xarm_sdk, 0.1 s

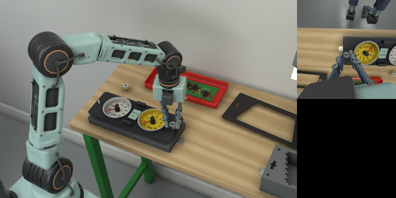R 434 -149 59, -1 0 -100, -40 92 0, 22. Base. Camera -358 -755 1163, 53 47 -70, 59 -80 -9
arm.set_servo_cartesian([434.0, -148.9, 59.3, 179.8, -0.3, -156.6])
arm.set_gripper_position(136)
base.move(0.0, 0.0, 0.0)

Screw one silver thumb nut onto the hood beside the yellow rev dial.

arm.set_servo_cartesian([434.7, -148.2, 60.3, 179.8, -0.3, -173.6])
arm.set_gripper_position(75)
